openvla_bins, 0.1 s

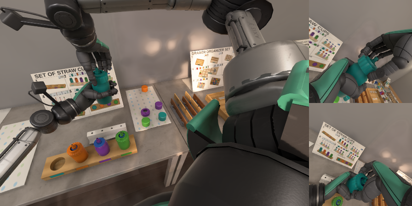R -193 -88 414, -3 75 66, -18 -65 74, 52, tips 15 14 124, 21 80 125, 4 83 126, -12 77 122, -27 77 109. L -150 -57 464, 95 -16 26, 30 65 -69, 9, tips 16 -27 122, 21 -58 123, 4 -44 119, -13 -51 120, -28 -63 108. Base. Head -44 42. Camera 613, 1 -73 -68

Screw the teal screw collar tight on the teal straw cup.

128 127 128 128 131 130 145 128 128 128 128 129 128 128 129 128 128 129 128 128 129 128 128 128 128 128 128 128 0 128 128 128 128 128 128 128 128 128 128 128 128 128 128 128 128 128 128 128 128
